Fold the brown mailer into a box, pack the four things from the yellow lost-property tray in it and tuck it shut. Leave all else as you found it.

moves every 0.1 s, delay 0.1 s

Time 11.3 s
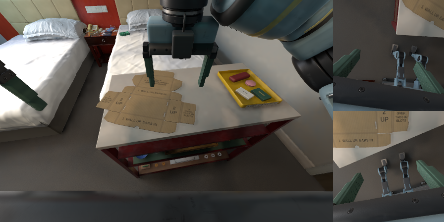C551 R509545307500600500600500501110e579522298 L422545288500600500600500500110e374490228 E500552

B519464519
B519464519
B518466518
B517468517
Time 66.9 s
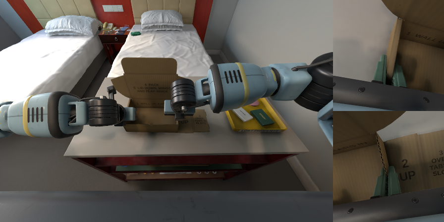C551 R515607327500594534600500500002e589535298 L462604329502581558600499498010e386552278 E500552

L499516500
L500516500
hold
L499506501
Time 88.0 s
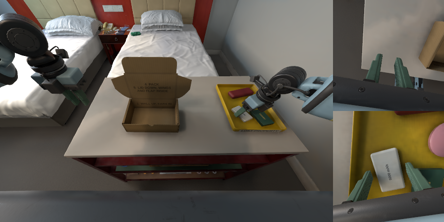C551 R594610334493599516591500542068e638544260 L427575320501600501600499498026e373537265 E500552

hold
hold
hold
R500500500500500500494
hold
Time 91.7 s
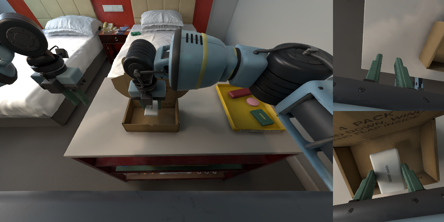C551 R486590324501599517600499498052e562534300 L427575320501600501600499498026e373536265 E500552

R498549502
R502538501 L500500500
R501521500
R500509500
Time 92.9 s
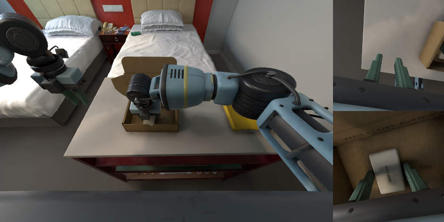C551 R483610325500598517600500498061e558545300 L426575320501600501600499498026e373536265 E500552

R501456500
R509449499
R520455497
R535471496
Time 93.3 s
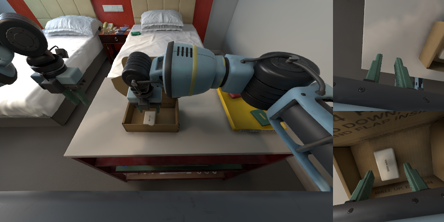C551 R486593325500598518600500499061e560537300 L426575320501600501600499498026e373536265 E500552

R547487495
R553496495
R554499495
R554501494
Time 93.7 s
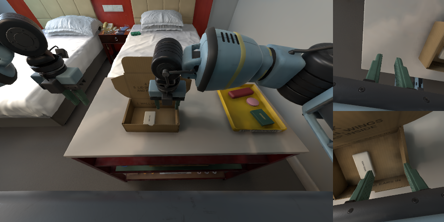C551 R506587323500598518600500498061e579533299 L426575320501600501600499498026e373536265 E500552

R554501494e552498483
R554501494
R554500495
R554502496500499500500
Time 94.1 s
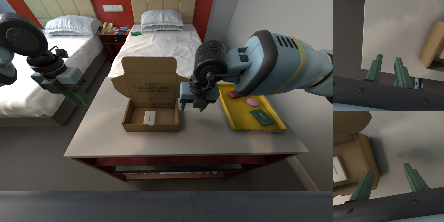C551 R530587320500598518600500499061e603533292 L426575320501600501600499498026e373536265 E500552

R554503496500497500500
R554503496499496500500
R554503497499496499500e539501464
R554504497500496499500
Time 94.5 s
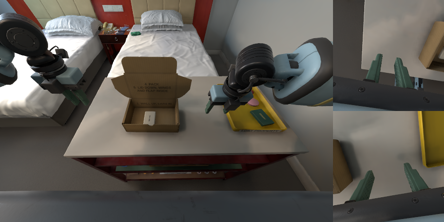C551 R554588319499598517600501503061e623535278 L426575320501600501600499498026e373536265 E500552

R553503497500496500500
R554504497500496500500
R555504498500496500500
R555504497500495499500
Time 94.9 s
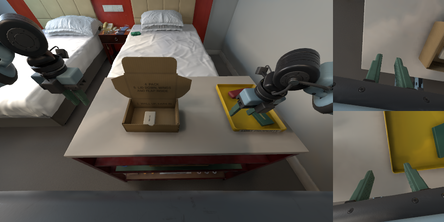C551 R575590318498598517600500509061e637537261 L426575320501600501600499498026e373537265 E500552

R554504497500495499500
R553503497500496500500
R553503497500496500500
R554504497500496500500
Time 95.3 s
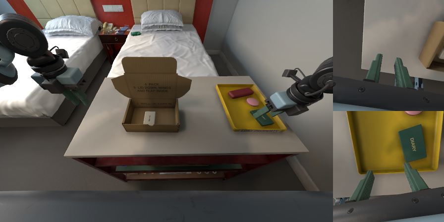C551 R602591317497598517599500516061e645539244 L426575320501600501600499498026e373537265 E500552

R551504498500496500500
R530502499
R510500500500499499500
hold
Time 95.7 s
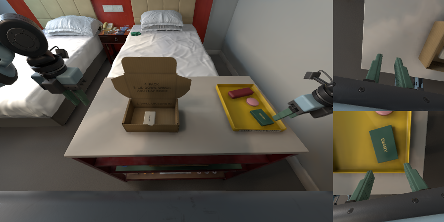C551 R619593316496598517598501521061e648540234 L426575320501600501600499498026e373537265 E500552

hold
R499500500
hold
R499500500
hold
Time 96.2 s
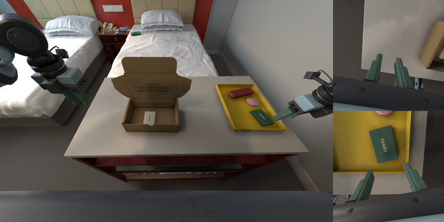C551 R619593316496598517598500521061e648540234 L426575320501600501600499498026e373537265 E500552

hold
hold
R498505509500500500515
R495511517
R494513521e495500521
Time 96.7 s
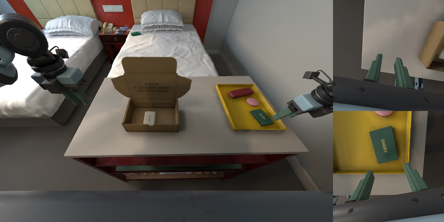C551 R619593318496598517598500521062e648540236 L426575320501600501600499498026e373537266 E500552

R495514520e494499521
R496515517e495501516
R497518513e496502512
R499522508
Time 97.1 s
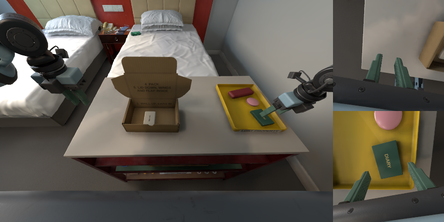C551 R616600326496599517598500521076e645540244 L426575320501600501600499498026e373536265 E500552

R500523504
R500519500
R500512500
R500506500
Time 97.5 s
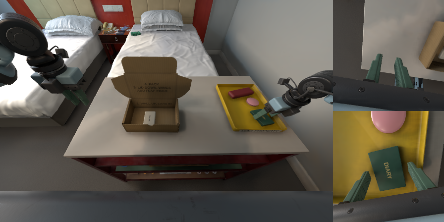C551 R616609328496599517598500521076e644542247 L426575320501600501600499498026e373536265 E500552

R500502500
hold
hold
R500500500500500500494
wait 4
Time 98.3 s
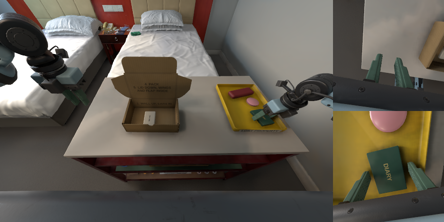C551 R616610328496598517598500521076e644542247 L426575320501600501600499498026e373536265 E500552

hold
R500500500500500500494
hold
R500500500500500500494
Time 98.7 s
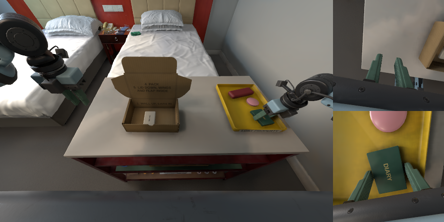C551 R616610328496598517598500521064e644542247 L426575320501600501600499498026e373536265 E500552

hold
R500500500500500500494
hold
R500500500500500500494
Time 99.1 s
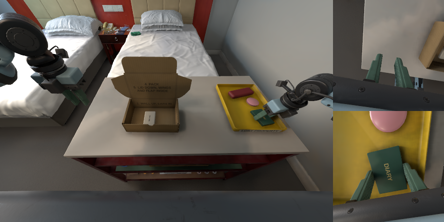C551 R616610328496598517598500521058e644542247 L426575320501600501600499498026e373536265 E500552

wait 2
R499477500500502500500
R495457499500503500500
R480457497500504500500
R464470496500505500500
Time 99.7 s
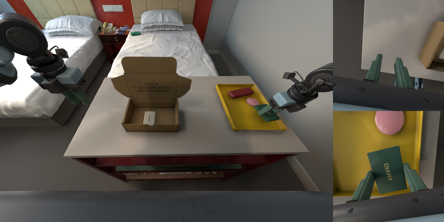C551 R614599328497598517598500518058e645540246 L426575320501600501600499498026e373536265 E500552

R454483496500504500500
R450492495500503500500e492495519
R448495494500503500500e489494523
R448494494500504500500e487495525
